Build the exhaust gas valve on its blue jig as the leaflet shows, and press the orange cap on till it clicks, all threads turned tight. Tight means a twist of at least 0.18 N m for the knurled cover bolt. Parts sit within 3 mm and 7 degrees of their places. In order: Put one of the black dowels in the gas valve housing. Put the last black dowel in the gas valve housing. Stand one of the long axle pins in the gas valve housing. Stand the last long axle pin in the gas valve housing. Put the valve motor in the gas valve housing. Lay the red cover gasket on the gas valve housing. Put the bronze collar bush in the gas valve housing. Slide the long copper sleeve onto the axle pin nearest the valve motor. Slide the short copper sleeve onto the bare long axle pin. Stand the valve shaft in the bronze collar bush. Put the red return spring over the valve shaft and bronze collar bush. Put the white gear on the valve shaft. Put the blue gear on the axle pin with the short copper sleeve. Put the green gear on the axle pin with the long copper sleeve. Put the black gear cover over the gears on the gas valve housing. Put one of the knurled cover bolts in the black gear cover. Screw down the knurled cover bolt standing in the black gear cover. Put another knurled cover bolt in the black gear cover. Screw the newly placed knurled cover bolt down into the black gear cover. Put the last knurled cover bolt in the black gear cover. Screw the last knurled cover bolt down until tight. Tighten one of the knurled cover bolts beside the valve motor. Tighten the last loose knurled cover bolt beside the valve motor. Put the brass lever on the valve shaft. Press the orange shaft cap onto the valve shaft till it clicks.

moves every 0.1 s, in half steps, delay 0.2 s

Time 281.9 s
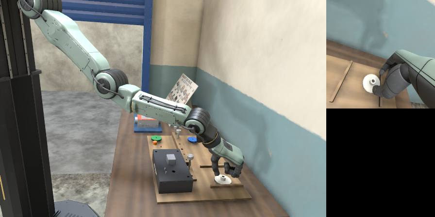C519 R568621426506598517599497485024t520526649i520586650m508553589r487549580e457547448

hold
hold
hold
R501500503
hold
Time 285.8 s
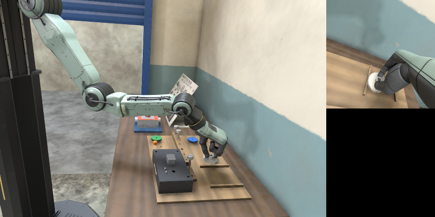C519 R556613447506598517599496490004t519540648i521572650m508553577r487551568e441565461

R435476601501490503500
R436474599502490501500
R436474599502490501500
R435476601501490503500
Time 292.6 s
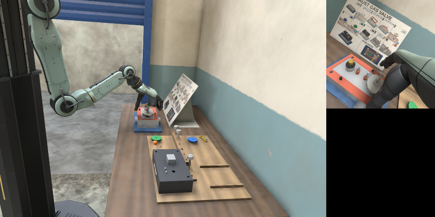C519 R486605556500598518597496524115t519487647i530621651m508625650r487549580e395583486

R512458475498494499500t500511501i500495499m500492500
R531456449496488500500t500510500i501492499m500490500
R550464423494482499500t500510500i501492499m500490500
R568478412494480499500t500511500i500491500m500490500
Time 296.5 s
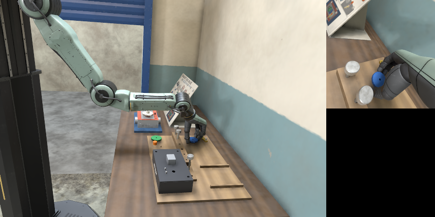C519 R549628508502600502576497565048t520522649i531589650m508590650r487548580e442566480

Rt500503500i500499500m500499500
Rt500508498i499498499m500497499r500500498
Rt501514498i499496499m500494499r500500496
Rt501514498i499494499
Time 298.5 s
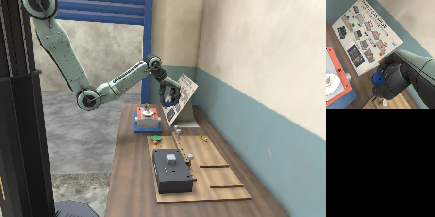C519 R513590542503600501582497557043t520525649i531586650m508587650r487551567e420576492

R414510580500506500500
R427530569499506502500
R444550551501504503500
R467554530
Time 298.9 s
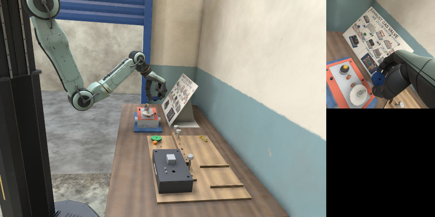C519 R493589560503600501586497551043t520525649i531586650m508587650r487551567e410579496

R487544511
R499524502
R501508498
hold
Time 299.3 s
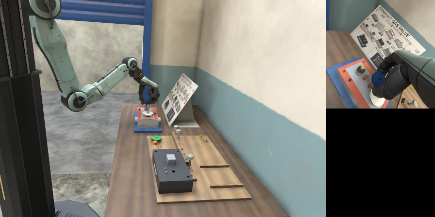C519 R485600568502600501587498550043t520525649i531586650m508587650r487551567e403580495

hold
hold
hold
hold
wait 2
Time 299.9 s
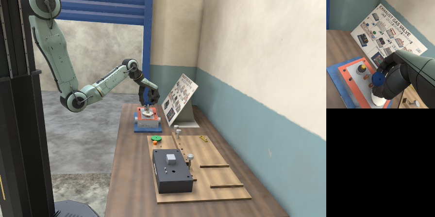C519 R485601567502600502587497550043t520525649i531586650m508587650r487551567e403580495

R499504497
R499512497
R498514499
R500510500
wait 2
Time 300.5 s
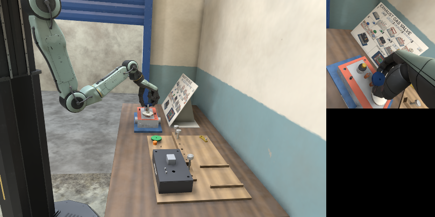C519 R485603567502600502587498550043t520525649i531586650m508587650r487551567e402581494

R498500499
hold
hold
hold
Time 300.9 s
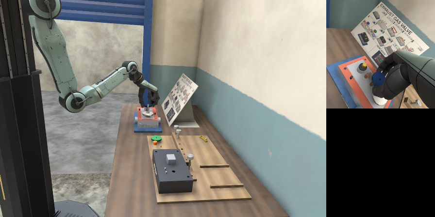C519 R485604567502600502587498550043t520525649i531586650m508587650r487551567e402581494

R500512500
R500522500
R500526500
R500524500
R500520500
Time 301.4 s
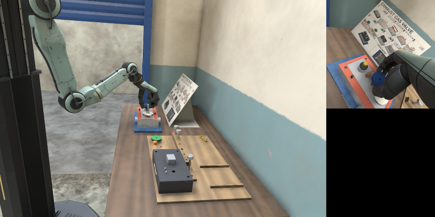C519 R485606567502600502587498550043t520525649i531586650m508587650r487551567e401581493

R500512500
R500506500
hold
hold
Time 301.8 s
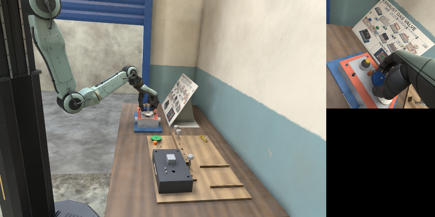C519 R485610567502600501587498550043t520525649i531586650m508587650r487551567e400581492

Rt501510499i499495499m500495499
Rt500503500i500498500m500498500
Rt500499500i500501500m500501500
hold
Ri500501500m500501500
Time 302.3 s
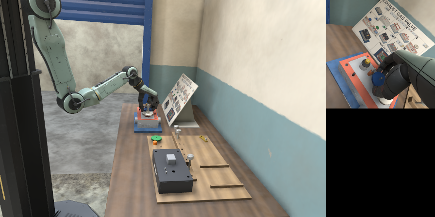C519 R485611567502600502587498550044t520524649i531586650m508588650r487551567e400581492

Rt500499500i500501500m500501500
Rt500497500i500503500m500503500
R500498500t500493500i500507500m500506500r500499504
R501480498t500492500i500509500m500508500r500497507
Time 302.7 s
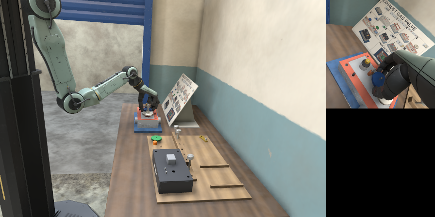C519 R485610567502600502587497550048t520522649i531588650m508590650r487551567e400581492

R501464494t500495500r500497508
R505464478r500499507
R511476456500502500500i499501500r500500505
R520492427
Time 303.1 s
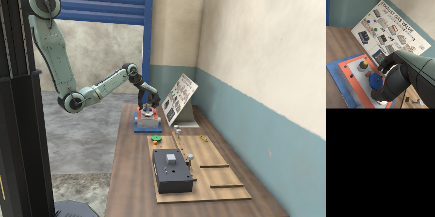C519 R485605566502600502587497550064t519515649i531597650m508598650r487548575e401581493

R527508403500504500500r500500502
R530520393
R530524393498504499500
R530526393
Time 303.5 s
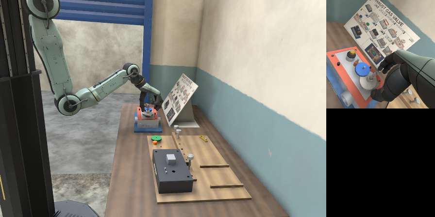C519 R490605549502600502588497548064t519514649i531597650m508598650r487548579e399582487

R529528395497504501500
R529530395
R528534397498504499500
R527536407
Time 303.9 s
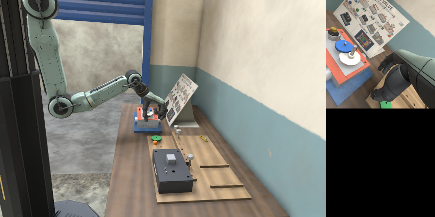C519 R497611525502600502589497546064t519514649i530597650m508598650r487548580e394583481

R523538421498504499500
R516538447
R507534472
R503518490
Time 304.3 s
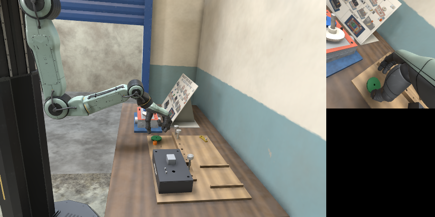C519 R502619506502600502590497544064t519514649i530597650m508598650r487548580e393583479

hold
hold
R500500500
hold
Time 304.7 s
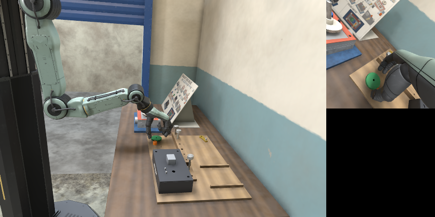C519 R502622504502600501590497544064t519514649i530597650m508598650r487548580e392583479

R497508505
R492522514
R492528514
R496524507
R499514502
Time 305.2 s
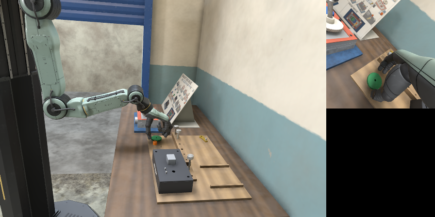C519 R502624505502600501590497544064t519514649i530597650m508598650r487548580e391583479

hold
hold
R500500500
hold
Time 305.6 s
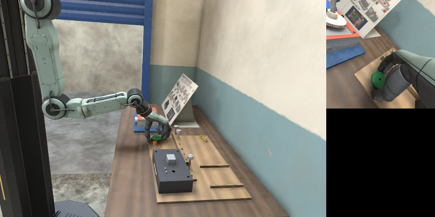C519 R501628506503600501590497544064t519514649i530597650m508598650r487548580e390583479

Rt500503500i500497500m500496500
Rt500505500i500495500m500495500
Ri500495500m500495500
Rt500504500i500495500m500495500
Rt500504500i500495500m500494500
Rt500504500i500494500m500494500
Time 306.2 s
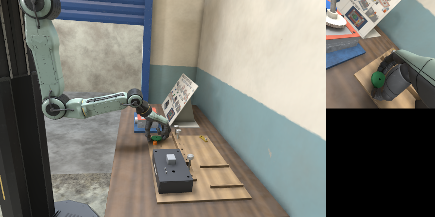C519 R501628506503600501590497544056t520518649i530593650m508593650r487548580e390583479

Rt500504500i500494500m500494500
Rt500500499i500498500m500500499
Rt500506499i500498499m500498499r500500499
Rt501511498i500497499m500496498r500500497
